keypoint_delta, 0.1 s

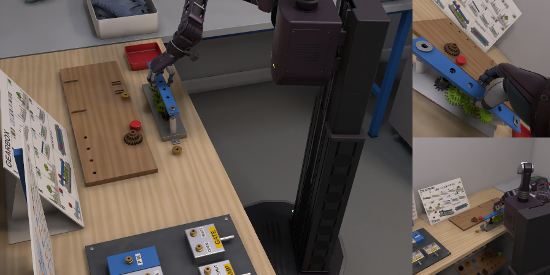R -116 1020 1457, 0 100 0, -95 0 -30, 27, tips 13 18 104, 20 58 105, 5 58 105, -9 36 47, -18 35 43. Base. Camera 1131, 2 65 76, 100 -3 0

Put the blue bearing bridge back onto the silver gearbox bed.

R500505500485501495513501504t501516496i499491497m500493497r500500500l500500500 B500500500
